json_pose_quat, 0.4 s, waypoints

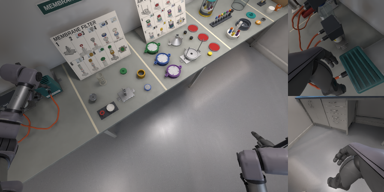R 395 -468 206, 70 3 -71, -39 -82 -41, 45, tips 15 17 124, 23 77 126, 5 77 125, -11 40 66, -27 38 59. L 392 664 120, 36 -20 -91, 71 -57 40, 61, tips 15 -9 125, 24 -85 125, 5 -85 125, -11 -40 66, -27 -37 60. Base. Camera 217 14 827, 38 9 -92, 24 -97 0
{"right": {"position": [0.395, -0.468, 0.206], "rotation": [0.125, -0.886, 0.268, -0.358], "gripper": 0.045, "thumb": [0.015, 0.017, 0.124], "index": [0.023, 0.077, 0.126], "middle": [0.005, 0.077, 0.125], "ring": [-0.011, 0.040, 0.066], "little": [-0.027, 0.038, 0.059]}, "left": {"position": [0.392, 0.664, 0.120], "rotation": [0.171, 0.878, 0.430, 0.122], "gripper": 0.061, "thumb": [0.015, -0.009, 0.125], "index": [0.024, -0.085, 0.125], "middle": [0.005, -0.085, 0.125], "ring": [-0.011, -0.040, 0.066], "little": [-0.027, -0.037, 0.060]}, "base": [0.000, 0.000, 0.000]}

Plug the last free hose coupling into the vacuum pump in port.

{"right": {"thumb": [0.015, 0.016, 0.124], "index": [0.024, 0.078, 0.125], "middle": [0.005, 0.078, 0.125], "ring": [-0.012, 0.040, 0.066]}, "left": {"position": [0.383, 0.654, 0.187], "rotation": [0.172, 0.879, 0.429, 0.120], "ring": [-0.012, -0.040, 0.066], "little": [-0.027, -0.038, 0.059]}}
